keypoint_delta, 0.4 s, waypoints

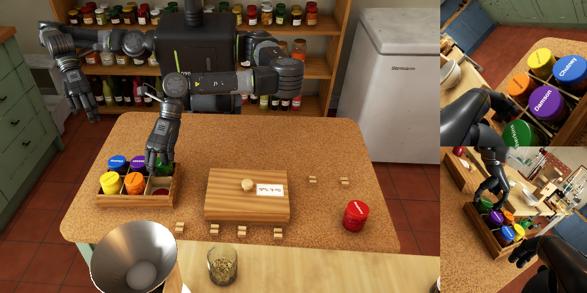R -419 597 858, 10 98 -18, 46 -21 -86, 63, tips 15 8 125, 24 85 126, 7 86 126, -10 40 66, -22 39 60. L -187 655 688, 0 100 0, 40 0 92, 62, tips 15 -8 125, 23 -85 126, 7 -85 125, -10 -41 65, -21 -39 59. Base. Camera 1590, -2 66 75, 100 3 0

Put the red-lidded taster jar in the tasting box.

R500500500t500500500i500500500m500500500r500500500l501500500 L532458489500499501501500500t500501500i500499500m500500500r500500500l500500500 B500500500
